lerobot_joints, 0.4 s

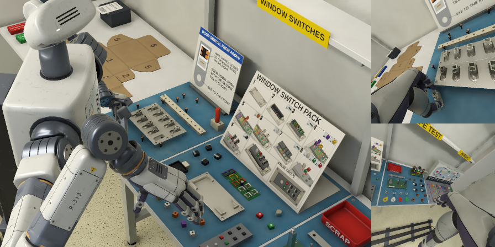R joints 16 88 39 124 98 -105 34, 350 -394 545, 0 0 -100, 100 0 0, 96, tips 15 -12 123, 21 106 124, 4 106 125, -13 107 122, -28 104 102. L joints -51 -1 46 120 6 -48 45, 97 546 24, 2 6 -100, -30 -95 -6, 18, tips 15 -24 125, 15 -70 126, 6 -44 74, -10 -40 66, -21 -39 60. Torso joints 829. Base. Camera 423 -1174 1392, -4 78 -63, 100 5 0
{"right_j1.pos": 15.7, "right_j2.pos": 87.6, "right_j3.pos": 38.5, "right_j4.pos": 124.1, "right_j5.pos": 98.0, "right_j6.pos": -105.5, "right_j7.pos": 34.0, "right_grip.pos": 100, "right_thumb_x.pos": 14.9, "right_thumb_y.pos": -12.0, "right_thumb_z.pos": 123.1, "right_index_x.pos": 21.1, "right_index_y.pos": 105.6, "right_index_z.pos": 124.2, "right_middle_x.pos": 3.9, "right_middle_y.pos": 106.3, "right_middle_z.pos": 125.3, "right_ring_x.pos": -12.5, "right_ring_y.pos": 106.7, "right_ring_z.pos": 121.6, "right_little_x.pos": -28.1, "right_little_y.pos": 104.4, "right_little_z.pos": 102.2, "left_j1.pos": -50.9, "left_j2.pos": -1.5, "left_j3.pos": 45.7, "left_j4.pos": 119.9, "left_j5.pos": 5.6, "left_j6.pos": -48.4, "left_j7.pos": 45.5, "left_grip.pos": 19, "left_thumb_x.pos": 14.9, "left_thumb_y.pos": -23.6, "left_thumb_z.pos": 124.5, "left_index_x.pos": 15.5, "left_index_y.pos": -70.3, "left_index_z.pos": 125.5, "left_middle_x.pos": 6.3, "left_middle_y.pos": -43.7, "left_middle_z.pos": 73.8, "left_ring_x.pos": -9.5, "left_ring_y.pos": -40.4, "left_ring_z.pos": 65.6, "left_little_x.pos": -20.9, "left_little_y.pos": -39.3, "left_little_z.pos": 59.8, "t1.pos": 829.1, "forward.pos": 0.0, "left.pos": 0.0, "turn_left.pos": 0.0}

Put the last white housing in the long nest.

{"right_j1.pos": 15.8, "right_j2.pos": 87.6, "right_j3.pos": 38.5, "right_j4.pos": 124.1, "right_j5.pos": 98.0, "right_j6.pos": -105.5, "right_j7.pos": 34.0, "right_grip.pos": 100, "right_thumb_x.pos": 14.9, "right_thumb_y.pos": -12.0, "right_thumb_z.pos": 123.1, "right_index_x.pos": 21.1, "right_index_y.pos": 105.6, "right_index_z.pos": 124.3, "right_middle_x.pos": 3.9, "right_middle_y.pos": 106.3, "right_middle_z.pos": 125.3, "right_ring_x.pos": -12.6, "right_ring_y.pos": 106.7, "right_ring_z.pos": 121.6, "right_little_x.pos": -28.1, "right_little_y.pos": 104.3, "right_little_z.pos": 102.2, "left_j1.pos": -50.7, "left_j2.pos": -1.6, "left_j3.pos": 45.7, "left_j4.pos": 119.4, "left_j5.pos": 5.5, "left_j6.pos": -48.0, "left_j7.pos": 45.4, "left_grip.pos": 14, "left_thumb_x.pos": 14.9, "left_thumb_y.pos": -29.6, "left_thumb_z.pos": 124.5, "left_index_x.pos": 14.5, "left_index_y.pos": -65.3, "left_index_z.pos": 125.5, "left_middle_x.pos": 6.2, "left_middle_y.pos": -43.8, "left_middle_z.pos": 74.0, "left_ring_x.pos": -9.5, "left_ring_y.pos": -40.0, "left_ring_z.pos": 65.0, "left_little_x.pos": -20.6, "left_little_y.pos": -39.3, "left_little_z.pos": 59.9, "t1.pos": 829.1, "forward.pos": -0.1, "left.pos": 0.1, "turn_left.pos": 0.0}
